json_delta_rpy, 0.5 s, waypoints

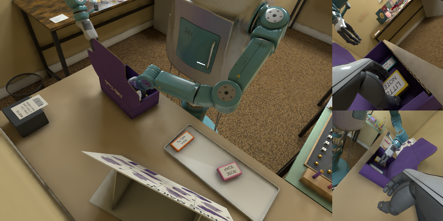R 387 -384 136, 0 0 -100, 30 95 0, 26, tips 15 26 125, 21 67 126, 4 68 125. L 383 -105 32, 0 0 -100, 6 100 0, 51, tips 16 -13 124, 21 -79 125, 4 -79 125. Base. Camera 876 433 790, -52 -39 -76, -66 75 8

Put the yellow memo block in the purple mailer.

{"right": {"rotation": {"roll": 0.1, "pitch": -0.1, "yaw": 0.1}, "thumb": {"thumb_x": 0.1, "thumb_y": -0.1, "thumb_z": 0.0}, "index": {"index_x": -0.1, "index_y": -0.2, "index_z": -0.3}, "middle": {"middle_x": 0.0, "middle_y": 0.6, "middle_z": 0.3}}, "left": {"position": {"x": 0.0, "y": -0.2, "z": -13.8}, "rotation": {"roll": 0.1, "pitch": 0.0, "yaw": 0.3}, "grip": 0.38, "thumb": {"thumb_x": 0.8, "thumb_y": -13.8, "thumb_z": -1.8}, "index": {"index_x": -0.2, "index_y": 8.4, "index_z": -1.0}, "middle": {"middle_x": 0.0, "middle_y": 5.4, "middle_z": -1.0}}, "base": {"forward": 0.2, "left": 0.1, "turn_left": 0.0}}
